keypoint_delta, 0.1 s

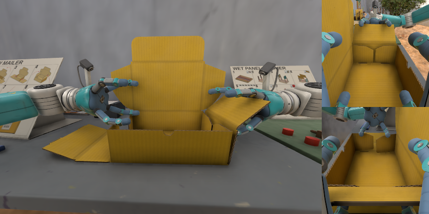R 155 63 269, -99 13 4, 12 70 71, 113, tips 0 -63 125, 60 0 125, 0 63 126, -65 0 126. L -79 40 276, 100 1 -4, -2 -72 -69, 108, tips 0 59 123, 60 0 123, 0 -62 123, -60 0 124. Base. Head 0 12. Camera 163, 0 20 98, 100 0 0

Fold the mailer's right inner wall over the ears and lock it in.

R496506501500503503499498496t500501500i499499500m500498501r500500500 L498514503499485491500515511t500500500i500500500m500479491r496500498 B500500500
